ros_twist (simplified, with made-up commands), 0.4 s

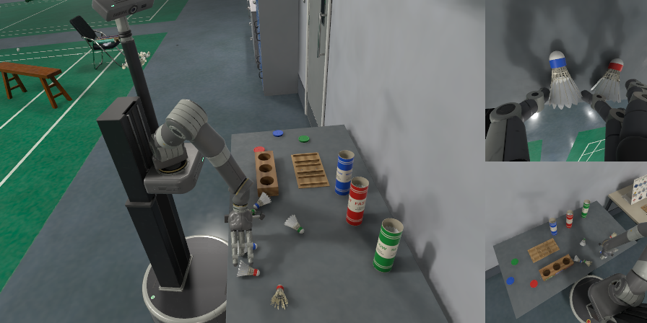R 356 -207 41, -7 -31 -95, 26 -92 28, 55, tips 0 -41 176, 30 111 168, 0 37 178, -30 110 168. Base. Camera 580 -1069 1133, -16 79 -59, 99 12 -9

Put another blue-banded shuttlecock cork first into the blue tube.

twist: {linear: {x: 0.007, y: 0.007, z: 0.085}, angular: {x: -0.06, y: 0.03, z: 0.09}}
gripper: {position: 0.040}
thumb: {thumb_x: 0.000, thumb_y: 0.000, thumb_z: 0.000}
index: {index_x: 0.000, index_y: -0.005, index_z: 0.004}
middle: {middle_x: 0.000, middle_y: 0.000, middle_z: 0.000}
ring: {ring_x: 0.000, ring_y: -0.005, ring_z: 0.003}
cmd_vel: {linear: {x: 0.000, y: 0.000}, angular: {z: 0.000}}
